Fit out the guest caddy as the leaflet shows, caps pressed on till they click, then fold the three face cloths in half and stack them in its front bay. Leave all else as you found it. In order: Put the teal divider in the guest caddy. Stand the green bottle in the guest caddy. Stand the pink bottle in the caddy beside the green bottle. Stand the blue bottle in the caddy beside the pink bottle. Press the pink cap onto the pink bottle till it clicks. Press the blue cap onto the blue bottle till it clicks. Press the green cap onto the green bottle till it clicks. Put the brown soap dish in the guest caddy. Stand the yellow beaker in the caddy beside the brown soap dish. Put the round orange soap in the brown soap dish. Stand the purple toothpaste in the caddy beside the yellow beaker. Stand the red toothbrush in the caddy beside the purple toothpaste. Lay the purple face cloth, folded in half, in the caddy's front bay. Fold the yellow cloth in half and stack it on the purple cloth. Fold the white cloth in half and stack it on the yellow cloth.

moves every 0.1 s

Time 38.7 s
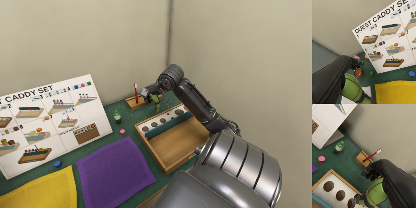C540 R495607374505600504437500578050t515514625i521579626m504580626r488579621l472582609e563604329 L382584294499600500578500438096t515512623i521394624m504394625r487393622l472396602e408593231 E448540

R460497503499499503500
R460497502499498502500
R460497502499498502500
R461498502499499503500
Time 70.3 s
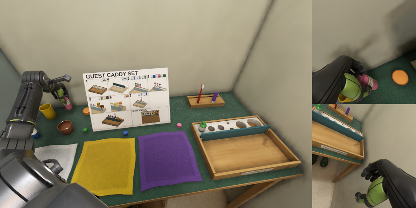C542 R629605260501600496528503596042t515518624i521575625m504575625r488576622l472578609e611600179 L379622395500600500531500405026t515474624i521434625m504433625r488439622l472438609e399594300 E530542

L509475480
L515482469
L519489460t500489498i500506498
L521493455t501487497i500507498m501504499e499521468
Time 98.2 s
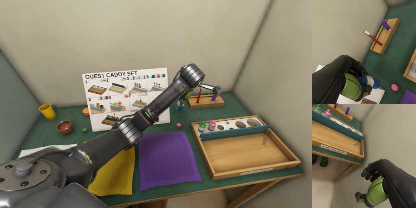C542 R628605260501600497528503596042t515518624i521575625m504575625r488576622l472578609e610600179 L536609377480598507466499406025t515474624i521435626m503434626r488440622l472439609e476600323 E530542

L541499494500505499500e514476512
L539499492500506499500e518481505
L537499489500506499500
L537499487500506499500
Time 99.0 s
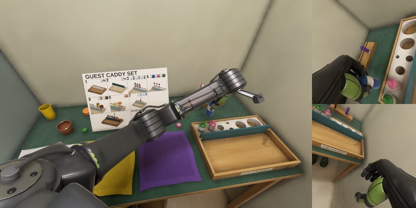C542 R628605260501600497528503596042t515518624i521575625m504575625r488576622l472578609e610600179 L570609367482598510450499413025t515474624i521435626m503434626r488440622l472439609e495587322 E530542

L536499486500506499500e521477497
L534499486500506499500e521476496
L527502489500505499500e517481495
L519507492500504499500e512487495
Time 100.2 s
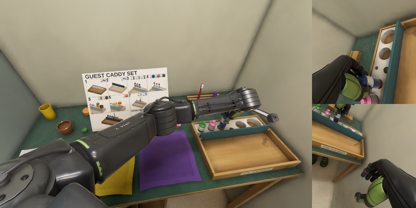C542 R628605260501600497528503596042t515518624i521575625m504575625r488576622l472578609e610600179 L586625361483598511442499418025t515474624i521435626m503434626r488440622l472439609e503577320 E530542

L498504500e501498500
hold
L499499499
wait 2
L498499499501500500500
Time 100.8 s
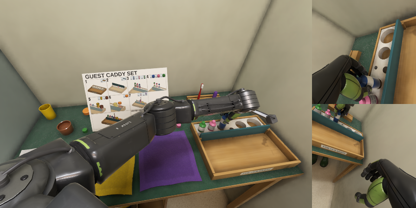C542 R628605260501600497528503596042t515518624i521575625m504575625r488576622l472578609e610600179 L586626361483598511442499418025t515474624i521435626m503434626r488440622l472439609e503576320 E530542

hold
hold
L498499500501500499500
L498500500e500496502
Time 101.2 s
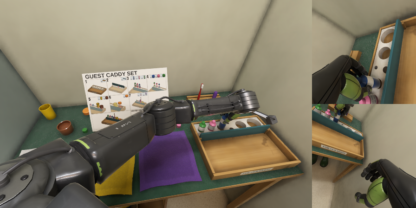C542 R628605260501600497528503596042t515518624i521575625m504575625r488576622l472578609e610600179 L586626361484598512442501418025t515474624i521435626m503434626r488440622l472439609e503577321 E530542

L498500499501500499500e500494503
L498499500e500495502
L498500499501500499500e500496502
L498500499502500499500e500496502
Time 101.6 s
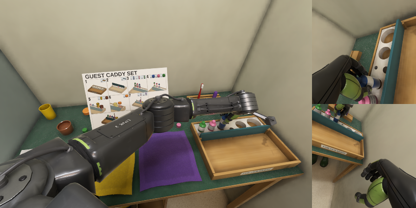C542 R628605260501600497528503596042t515518624i521575625m504575625r488576622l472578609e610600179 L586627361485598513442502418025t515474624i521435626m503434626r488440622l472439609e502575322 E530542

L498500499e500497501
L498500499501500499500e501498501
L498500500e501496501
L498501500501500500500e501497500
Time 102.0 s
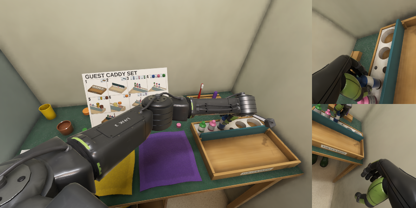C542 R628605260501600497528503596042t515518624i521575625m504575625r488576622l472578609e610600179 L585627361486598515442504418025t515474624i521435626m503434626r488440622l472439609e501573323 E530542

L498502500501500500500e502498499
L499504499e502500498
L499504499
L498505499
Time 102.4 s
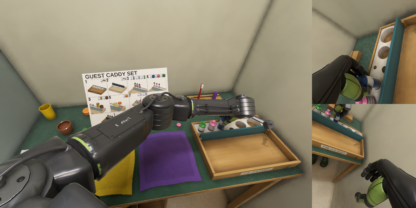C542 R628605260501600497528503596042t515518624i521575625m504575625r488576622l472578609e610600179 L585629361486598516442505418025t515474624i521435626m503434626r488440622l472439609e501573323 E530542

L498504500t502488497m501505497
L498504500
L499504499
L499505499
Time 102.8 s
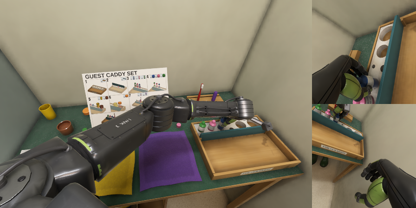C542 R628605260501600497528503596042t515518624i521575625m504575625r488576622l472578609e610600179 L585631361485598516442505418025t516475624i521435626m504434625r488440622l472439609e501574323 E530542

L499505500
L498504500
L498504500
L498504500
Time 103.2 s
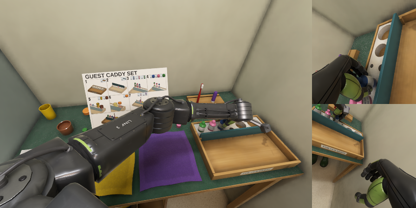C542 R628605260501600497528503596042t515518624i521575625m504575625r488576622l472578609e610600180 L585634361486598516442505418025t516475624i521436626m504434625r488440622l472439609e502576322 E530542

L499504500
hold
hold
hold
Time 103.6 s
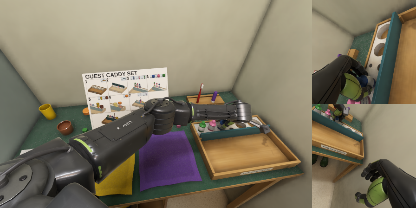C542 R628605260501600497528503596042t515518624i521575625m504575625r488576622l472578609e610600180 L585635361485598516442505418025t516475624i521435626m504434625r488440622l472439609e502576322 E530542

Lt500494499i500504499m500502500
Lt499500500i500501500m500501500
Lt500502500i500498500m500498500r500498500l500498500
Lt500504500i500496500m500496500r500495500l500495500
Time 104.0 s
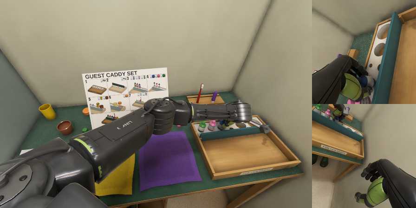C542 R628605260501600497528503596042t515518624i521575625m504575625r488576622l472578609e610600180 L585635361486598516442505418028t516477624i521434626m504433625r488439622l472438609e502576322 E530542

Lt500505500i500490500m500493500r500491500l500491500
L498499499r500491500l500490500
Lt499501500i500495499m500497500r500491500l500490500
Li500500499
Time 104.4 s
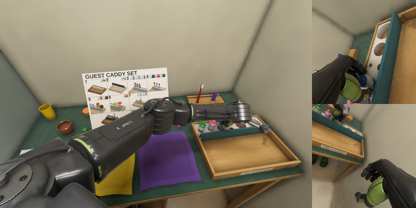C542 R628605260501600497528503596042t515518624i521575625m504575625r488576622l472578609e610600179 L585635361486598516442505418039t515480624i521426625m504427625r488428622l472426610e502576322 E530542

L499497499
L499493499
L499488499
L498483500
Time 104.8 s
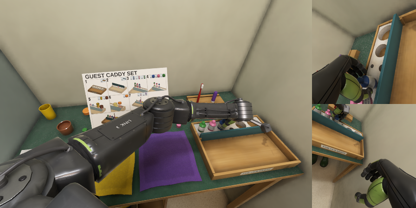C542 R628605260501600497528503596042t515518624i521575625m504575625r488576622l472578609e610600179 L585632361486598516442505418038t515480624i521426625m504427625r488426622l472424610e501575322 E530542

L498479500
L499477499
L499477499
L498477499
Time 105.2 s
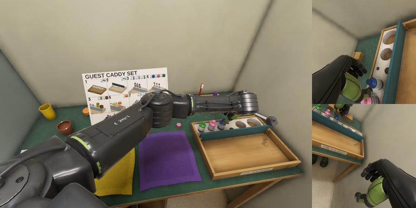C542 R628605260501600497528503596042t515518624i521575625m504575625r488576622l472578609e610600179 L585623361486598516442505418038t515480624i521427625m504427625r488426622l472424610e501572324 E530542

L498481500
hold
hold
L499499499
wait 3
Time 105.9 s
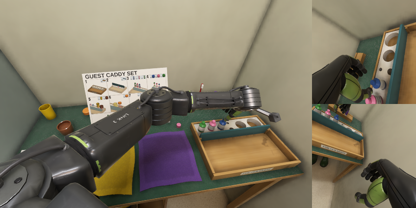C542 R628605260501600497528503596042t515518624i521575625m504575625r488576622l472578609e610600179 L585620361485598516442505418038t515480624i521427625m504427625r488426622l472424610e500569325 E530542

L497499499
hold
L497499500
hold
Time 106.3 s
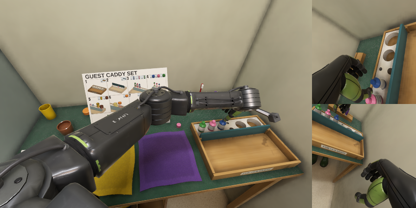C542 R628605260501600497528503596042t515518624i521575625m504575625r488576622l472578609e610600179 L585620361486598516442505418038t515480624i521427625m504427625r488426622l472424610e500570325 E530542

hold
L494498500500500499500t500502500i500498500m500498500r500498500l500498500e495497504
L488498500499501498500
L480497502497503498500
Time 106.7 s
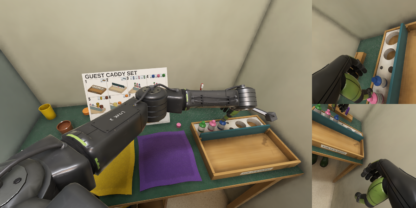C542 R628605260501600497528503596042t515518624i521575625m504575625r488576622l472578609e610600180 L582619361487598515441505419041t515481624i521425625m504425625r488425622l472422610e497569327 E530542

L472497503496504497500
L465497504495504496500
L463497504494505496500
L462497505494506496500
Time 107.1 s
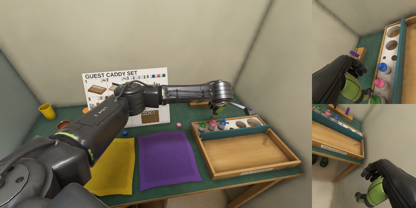C542 R628605260501600497528503596042t515518624i521575625m504575625r488576622l472578609e610599179 L568619363493599509436502423042t515482624i521425625m504425625r488425622l472422610e480571335 E530542

L462497505494505496500e454501511
L462499505494505495500e456501508
L463501506495505496500e459501505
L466504507496504498500
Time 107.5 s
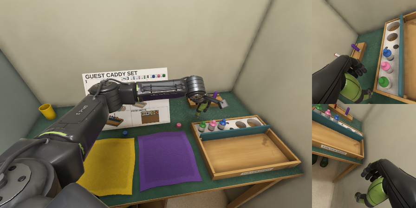C542 R628605260501600497528503596042t515518624i521575625m504575625r488576622l472578609e610600179 L553619365500600501431501428042t515482624i521425625m504425625r488425622l472422610e461572338 E530542

L470505507498503499500
L472508508
L472510509500502500500
L473512509500503500500
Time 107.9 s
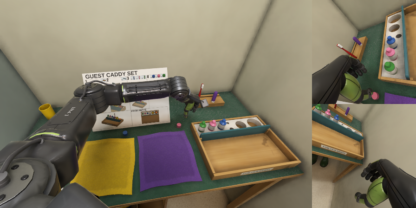C542 R629605260501600497528503596042t515518624i521575625m504575625r488576622l472578609e610600179 L541623369500600501428501430042t515482624i521425625m504425625r488425622l472422610e448573338 E530542

L475514508
L480515506500501500500
L486516504500501500500
L492518503
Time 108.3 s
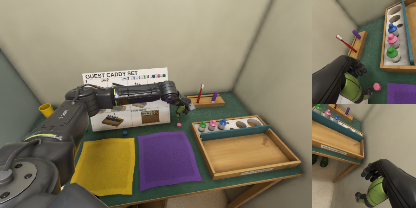C542 R629605260501600497528503596042t515518624i521575625m504575625r488576622l472578609e610600179 L534630371500600500427500432042t515482624i521425625m504425625r488425622l472422610e442576336 E530542

L495518502
L498518500
L499517500
L499515499
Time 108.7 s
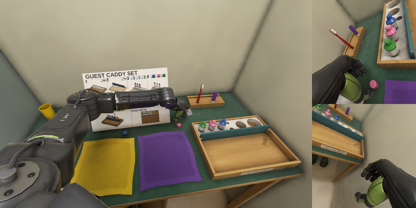C542 R629605260501600497528503596042t515518624i521575625m504575625r488576622l472578609e610600179 L534638372500600500427500432042t515482624i521425625m504425625r488425622l472422610e441579335 E530542

L499510500
L499505499
hold
hold
hold
